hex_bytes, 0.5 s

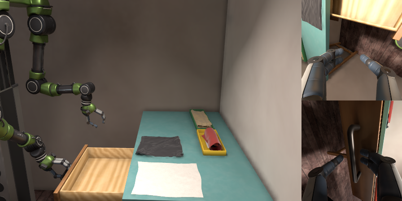R -463 772 1232, 88 47 -4, 47 -88 -3, 40, tips 0 -29 146, 12 28 147, -12 28 147. L -329 600 1521, 52 85 7, -84 53 -10, 40, tips 0 29 146, 12 -28 146, -12 -28 146. Base. Camera 1491, 0 28 96, 100 1 0

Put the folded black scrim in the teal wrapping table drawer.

801A3A5C092A7DC80BAF58008008008008008008008008009257999046E984F878ADC800800800800800800800800800800800800
